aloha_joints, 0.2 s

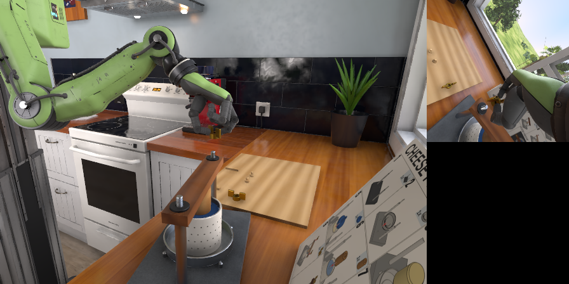R joints 17 17 106 -84 1, 555 -306 223, 3 -28 -96, 99 -9 5, 7, tips 17 31 107, 18 61 108, 6 45 63, -11 43 55. Torso joints 940. Base. Camera 504 -837 373, 9 95 -29, 100 -9 1
[0.292, 0.303, 1.854, -1.464, 0.019, 0.07, 0.017, 0.031, 0.107, 0.018, 0.061, 0.108, 0.006, 0.045, 0.063, -0.011, 0.043, 0.055, 0.940, 0.000, 0.000, 0.000]

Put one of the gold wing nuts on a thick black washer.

[0.291, 0.305, 1.858, -1.467, 0.020, 0.00, 0.016, 0.033, 0.105, 0.019, 0.055, 0.105, 0.006, 0.044, 0.063, -0.011, 0.043, 0.056, 0.940, 0.000, 0.000, 0.001]
